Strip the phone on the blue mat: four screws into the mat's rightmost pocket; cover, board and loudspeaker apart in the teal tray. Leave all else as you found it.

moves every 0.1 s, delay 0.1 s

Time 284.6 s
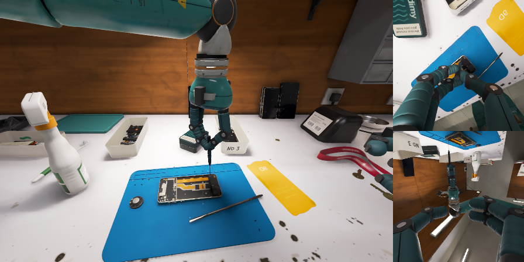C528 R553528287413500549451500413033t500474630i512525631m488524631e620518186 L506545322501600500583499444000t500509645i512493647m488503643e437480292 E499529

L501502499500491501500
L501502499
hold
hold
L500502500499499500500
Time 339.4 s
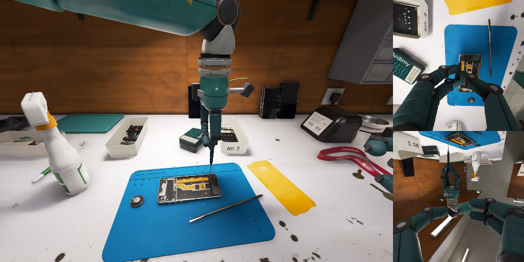C528 R553528287413500549451500413033t500474630i512525631m488524631e620518186 L508545324501600500515500401000t500509645i512493647m488503643e440475293 E499529

L497502498500469500500
L498501498500469500500
L498501498500469500500
L499502499499469500500
L499502499499469500500
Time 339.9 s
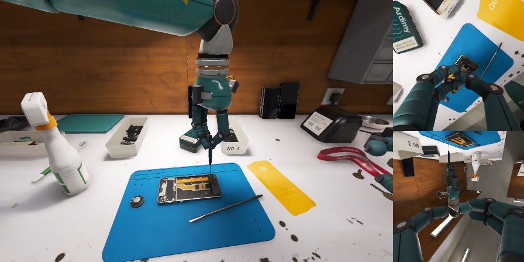C528 R553528287413500549451500413033t500474630i512525631m488524631e620518186 L507545323501600500567499426000t500509645i512493647m488503643e438475293 E499529

L499501497500469500500
L499501497500469500500
L500501498500469500500
L500502498500468500500
L501502497500468500500
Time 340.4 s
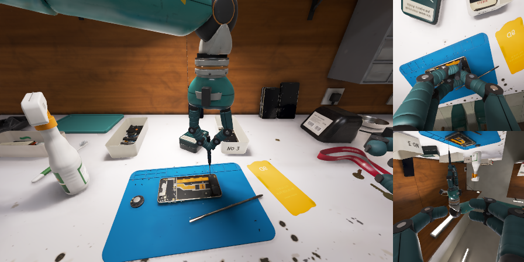C528 R553528287413500549451500413033t500474630i512525631m488524631e620518186 L506545322501600500597499476000t500509645i512493647m488503643e437476292 E499529

L501501497500469500500
L501501498500469500500
L501501498500469500500
L501502499499471500500
L500502500499482500500
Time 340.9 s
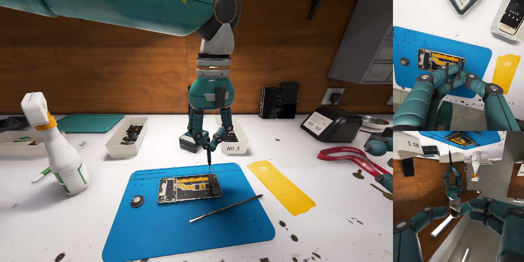C528 R553528287413500549451500413033t500474630i512525631m488524631e620518186 L507545321501600501594499533000t500509645i512493647m488503643e437477292 E499529

L500501500
hold
L500501499500500500500
hold
hold
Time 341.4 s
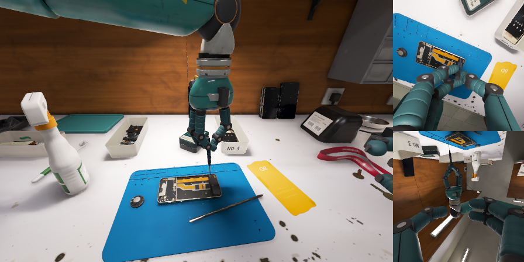C528 R553528287413500549451500413033t500474630i512525631m488524631e620518186 L507545320501600500590499544000t500509645i512493647m488503643e437477292 E499529

hold
L500502500500498500500
L501501500500486500500
L501501499500475500500
L502502498500470500500
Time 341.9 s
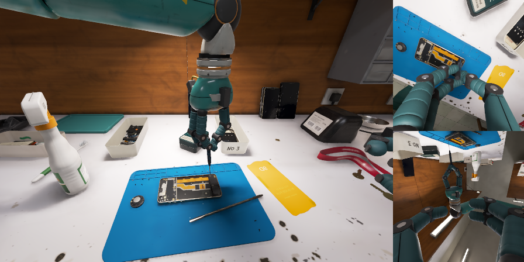C528 R553528287413500549451500413033t500474630i512525631m488524631e620518186 L507545320501600500583499556000t500509645i512493647m488503643e437477292 E499529

L502501498500469500500
L503501499500469500500
L503501500500469500500
L503501500500469500500
L502502500500469500500
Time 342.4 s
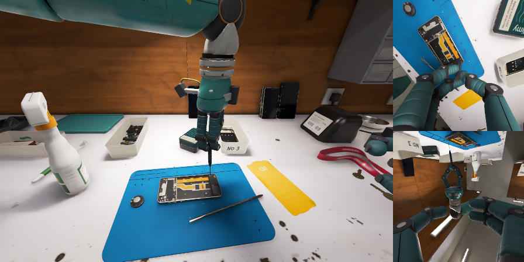C528 R553528287413500549451500413033t500474630i512525631m488524631e620518186 L508545320500600501538499592000t500509645i512493647m488503643e438478292 E499529

L502501501499469500500
L501501501499468499500
L502501501500468500500
L502501501500469500500
L502502501500469500500
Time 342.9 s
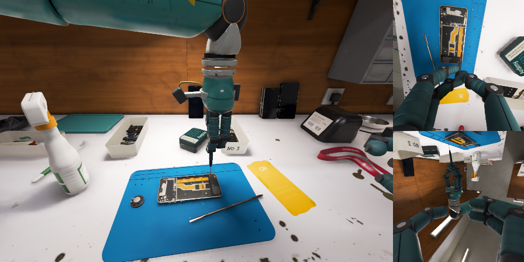C528 R553528287413500549451500413033t500474630i512525631m488524631e620518186 L509545320500600500480500598000t500509645i512493647m488503643e439479292 E499529

L502501501500469500500
L502501501500469500500
L501502502500469500500
L501501502500469500500
L501501502500469500500
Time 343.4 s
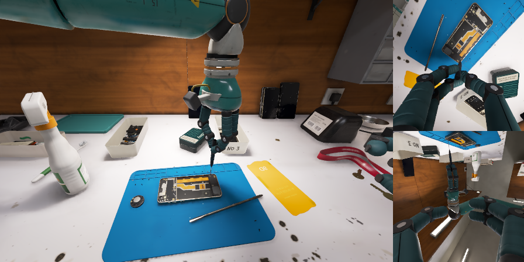C528 R553528287413500549451500413033t500474630i512525631m488524631e620518186 L510545321500600500429500571000t500509645i512493647m488503643e441480292 E499529

L500501503500468500500
L500501503500468500500
L500501502500469499500
L499501502500469499500
L499501502500469500500
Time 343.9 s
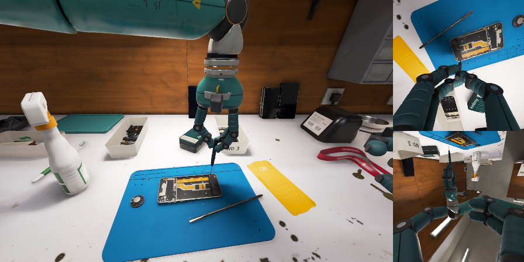C528 R553528287413500549451500413033t500474630i512525631m488524631e620518186 L510545322501600500402501519000t500509645i512493647m488503643e441482291 E499529

L500502502500472500500
L500502501500483500500
hold
hold
hold
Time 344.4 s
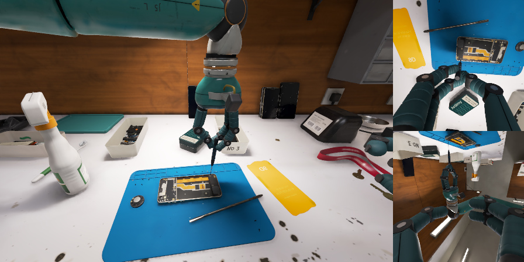C528 R553528287413500549451500413033t500474630i512525631m488524631e620518186 L510545323501600500401501486000t500509645i512493647m488503643e441483291 E499529

L500501500
L500497500
L500493500500504500500
L501493499500524500500
L501497497500545500500
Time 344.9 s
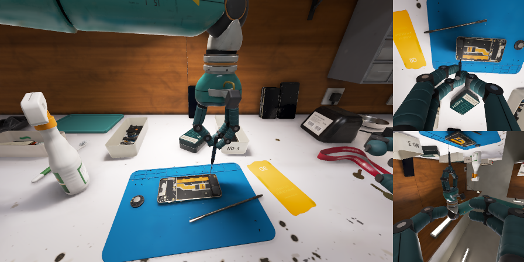C528 R553528287413500549451500413033t500474630i512525631m488524631e620518186 L510543322501600500400501493000t500509645i512493647m488503643e441482291 E499529

L501500496500554500500
L500500496500556500500
L500500497500556501500
L498500497500556501500
L498500497499556500500
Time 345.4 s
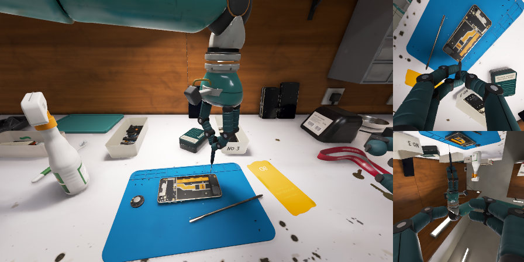C528 R553528287413500549451500413033t500474630i512525631m488524631e620518186 L510543320500600500441500581000t500509645i512493647m488503643e441479292 E499529

L497500498499556500500
L496500498500557500500
L496500499500557500500
L496500500500556500500
L496500500500556500500
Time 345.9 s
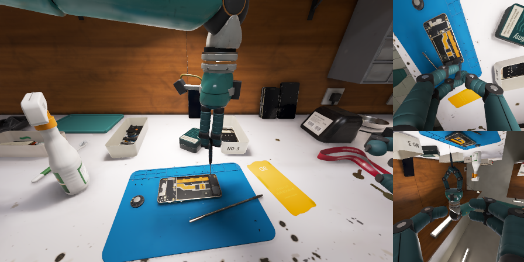C528 R553528287413500549451500413033t500474630i512525631m488524631e620518186 L508543320500600500541500591000t500509645i512493647m488503643e439477292 E499529

L496500501500556500500
L497500502500556500500
L497500503500556500500
L497500504500556500500
L498500504500556500500
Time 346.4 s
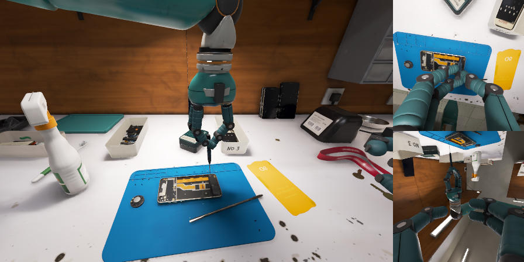C528 R553528287413500549451500413033t500474630i512525631m488524631e620518186 L506543321500600500600500510000t500509645i512493647m488503643e437475292 E499529

L499500504500556500500
L500500504500556500500
L502500504500557501500
L503500503500557501500
L502500503500556500500
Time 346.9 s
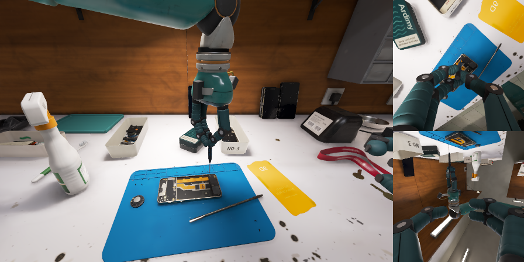C528 R553528287413500549451500413033t500474630i512525631m488524631e620518186 L507543323500600501558500418000t500509645i512493647m488503643e438474293 E499529

L503500503499556500500
L504500502499556500500
L505500500500556500500
L504500500500557500500
L504500500500557500500
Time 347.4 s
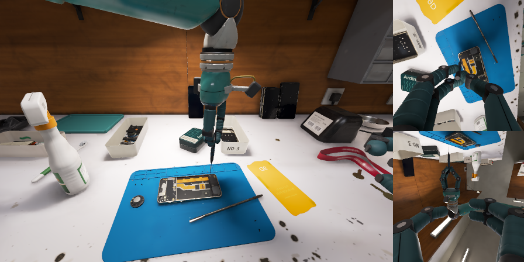C528 R553528287413500549451500413033t500474630i512525631m488524631e620518186 L508543323500600500458500409000t500509645i512493647m488503643e440473293 E499529

L503500499500552500500
L502500499500533500500
hold
L500501500
hold
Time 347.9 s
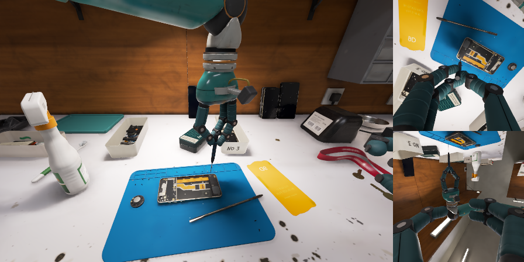C528 R553528287413500549451500413033t500474630i512525631m488524631e620518186 L510543323500600500413500450000t500509645i512493647m488503643e442473293 E499529

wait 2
L500501500
L500503500
L500504500
L500503500
L500502500
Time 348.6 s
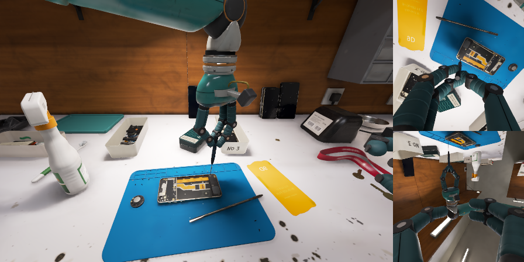C528 R553528287413500549451500413033t500474630i512525631m488524631e620518186 L510544323500600500414500449000t500509645i512493647m488503643e442473293 E499529

L500502500
L500502500
L500502500
L500500500
hold
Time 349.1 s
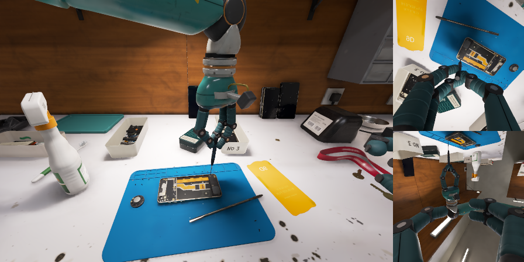C528 R553528287413500549451500413033t500474630i512525631m488524631e620518186 L510545323500600500414500449000t500509645i512493647m488503643e442474293 E499529

hold
hold
hold
hold
hold
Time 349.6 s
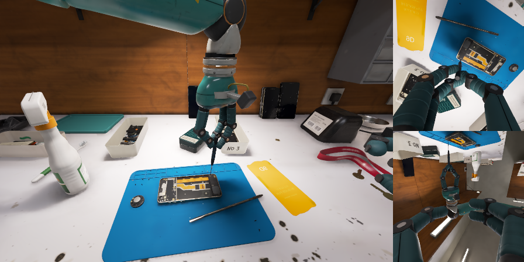C528 R553528287413500549451500413033t500474630i512525631m488524631e620518186 L510545323500600500414500449000t500509645i512493647m488503643e442474293 E499529

hold
hold
hold
L500500500500496500500
L499501500500485500500
L498501501500474500500
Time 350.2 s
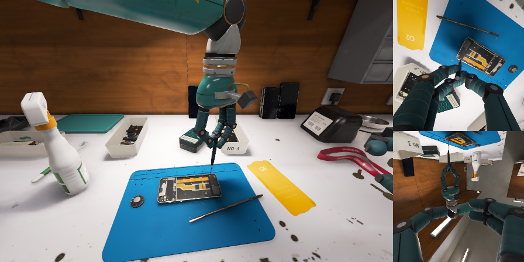C528 R553528287413500549451500413033t500474630i512525631m488524631e620518186 L510545323500600500416500445000t500509645i512493647m488503643e442474293 E499529

L498502501500469500500
L498502501500469500500
L498502500500469500500
L498502500500469500500
L497501500500469500500
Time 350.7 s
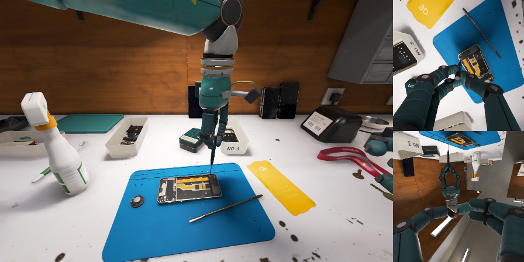C528 R553528287413500549451500413033t500474630i512525631m488524631e620518186 L509545324500600500459500409000t500509645i512493647m488503643e441474293 E499529

L497502500499468500500
L497502500499468500500
L498501499500469500500
L498502499500469500500
L498502498500469500500
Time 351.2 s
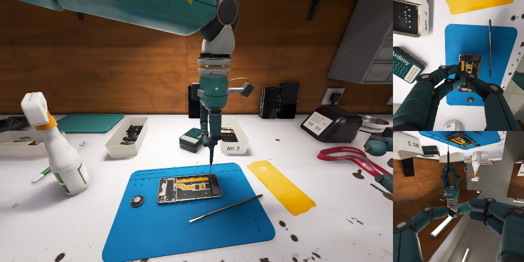C528 R553528287413500549451500413033t500474630i512525631m488524631e620518186 L508545324501600500517500401000t500509645i512493647m488503643e440474293 E499529

L498501498500468501500
L499502498500468501500
L499502498500469500500
L499502497500469500500
L498502498500469500500
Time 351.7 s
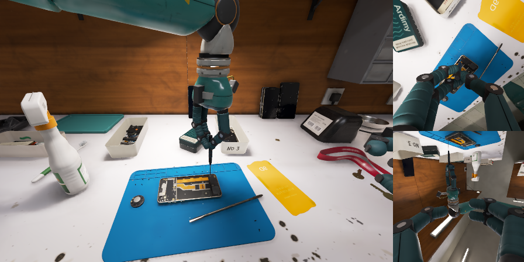C528 R553528287413500549451500413033t500474630i512525631m488524631e620518186 L507545323500600500569500428000t500509645i512493647m488503643e439475293 E499529

L499502498499469500500
L499501498499469500500
L500502497500469500500
L500502498500469500500
L500501498500468500500
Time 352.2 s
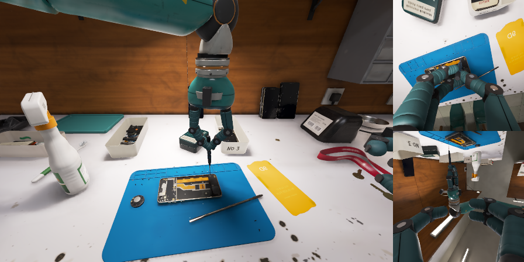C528 R553528287413500549451500413033t500474630i512525631m488524631e620518186 L506545322501600500598499478000t500509645i512493647m488503643e438475292 E499529

L500502498500468500500
L501502497500469500500
L501501497500469500500
L501501498500473500500
L501501499500484500500
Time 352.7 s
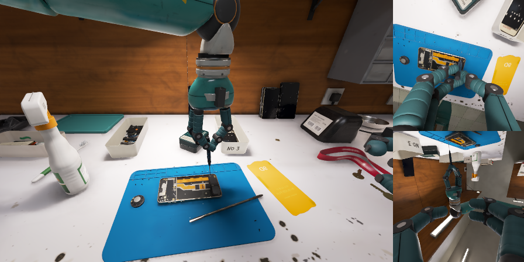C528 R553528287413500549451500413033t500474630i512525631m488524631e620518186 L507545321501600500593499535000t500509645i512493647m488503643e437476292 E499529

hold
hold
hold
L500502501499500500500
L500502500499490500500
L501501499500477500500
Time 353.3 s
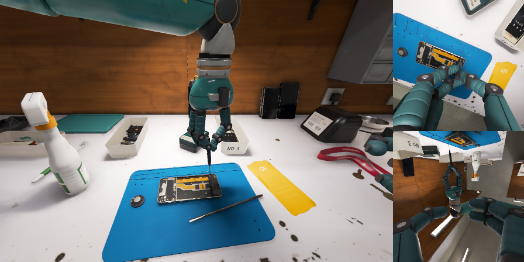C528 R553528287413500549451500413033t500474630i512525631m488524631e620518186 L507545321501600500590499544000t500509645i512493647m488503643e437476292 E499529

L502501498500471500500
L502502498500469500500
L502502499500468500500
L502501499500468500500
L502501500499469500500
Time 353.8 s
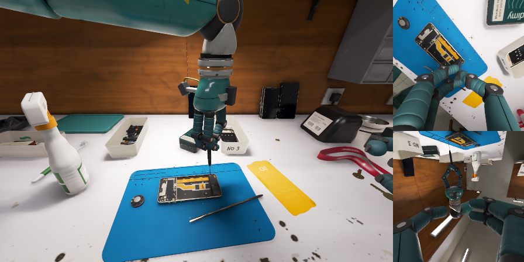C528 R553528287413500549451500413033t500474630i512525631m488524631e620518186 L508545320501600500557499582000t500509645i512493647m488503643e438477292 E499529

L502502500499469499500
L502502500500468499500
L503501500500468500500
L503501500500469500500
L502501501500469500500
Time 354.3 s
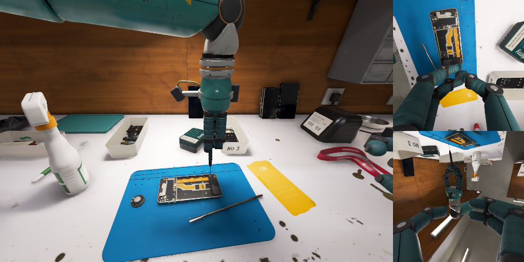C528 R553528287413500549451500413033t500474630i512525631m488524631e620518186 L509545320501600500501500600000t500509645i512493647m488503643e439478292 E499529

L502502501500469500500
L502502501500469500500
L502501502500468500500
L501501502500468499500
L500502502500469499500
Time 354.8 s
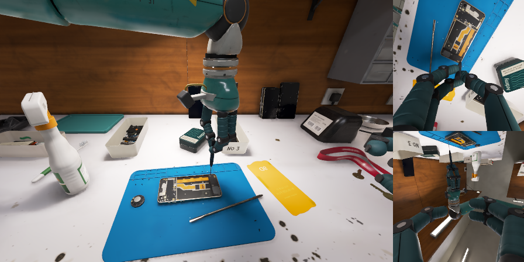C528 R553528287413500549451500413033t500474630i512525631m488524631e620518186 L510545321501600501445500584000t500509645i512493647m488503643e440479292 E499529

L501502502500469500500
L501501503499469500500
L501501502500469500500
L500502502500468500500
L499501502500468499500
